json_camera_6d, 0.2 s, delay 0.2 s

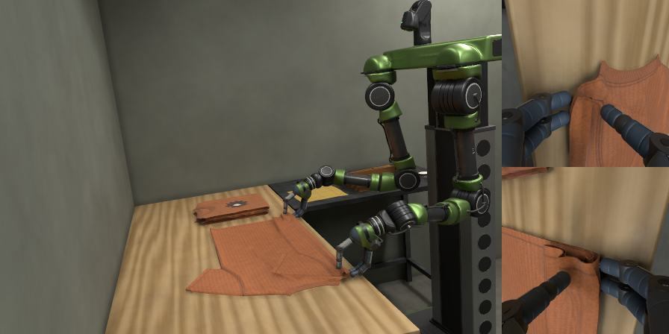R 176 206 1971, -48 88 6, 82 42 40, 30, tips 0 -24 145, 12 23 146, -12 22 146. L 298 315 1370, -48 87 7, -87 -46 -16, 31, tips 0 25 145, 12 -23 146, -12 -23 146. Base. Camera 646, -12 -97 -20
{"right": {"position": [0.176, 0.206, 1.971], "rotation": [-0.324, -0.242, 0.915, 0.817, 0.417, 0.400], "gripper": 0.030, "thumb": [0.000, -0.024, 0.145], "index": [0.012, 0.023, 0.146], "middle": [-0.012, 0.022, 0.146]}, "left": {"position": [0.298, 0.315, 1.370], "rotation": [0.111, 0.136, -0.984, -0.870, -0.465, -0.163], "gripper": 0.031, "thumb": [0.000, 0.025, 0.145], "index": [0.012, -0.023, 0.146], "middle": [-0.012, -0.023, 0.146]}, "base": [0.000, 0.000, 0.000]}

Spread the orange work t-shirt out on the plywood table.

{"right": {"position": [0.178, 0.205, 1.971], "rotation": [-0.324, -0.242, 0.915, 0.816, 0.417, 0.400], "gripper": 0.030, "thumb": [0.000, -0.024, 0.145], "index": [0.012, 0.023, 0.147], "middle": [-0.012, 0.024, 0.147]}, "left": {"position": [0.299, 0.312, 1.370], "rotation": [0.111, 0.136, -0.984, -0.869, -0.467, -0.163], "gripper": 0.030, "thumb": [0.000, 0.024, 0.145], "index": [0.012, -0.024, 0.146], "middle": [-0.012, -0.023, 0.146]}, "base": [0.000, 0.000, 0.000]}
